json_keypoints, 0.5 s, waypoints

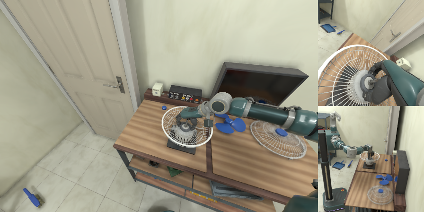R 463 -203 133, 0 -1 -100, 61 80 0, 47, tips 15 13 124, 25 75 125, 7 76 125, -9 41 57, -21 41 52. Base. Camera 135 -16 594, 74 -10 -67, -14 -99 0
{"arm": {"points": [462.4, -202.0, 253.2, 442.4, -229.4, 133.2, 483.2, -175.9, 133.1], "thumb": [14.7, 13.2, 124.4], "index": [24.7, 74.8, 125.3], "middle": [6.6, 76.0, 125.0], "ring": [-9.5, 41.0, 57.0], "little": [-21.3, 40.7, 52.4]}, "base": [0.0, 0.0, 0.000]}

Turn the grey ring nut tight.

{"arm": {"points": [463.3, -203.6, 252.5, 437.8, -208.9, 132.4, 489.7, -199.5, 132.5], "thumb": [17.4, 30.2, 122.3], "index": [23.1, 64.8, 123.5], "middle": [6.2, 65.6, 122.2], "ring": [-10.0, 41.7, 56.2], "little": [-21.1, 41.0, 51.8]}, "base": [0.1, -0.1, 0.000]}
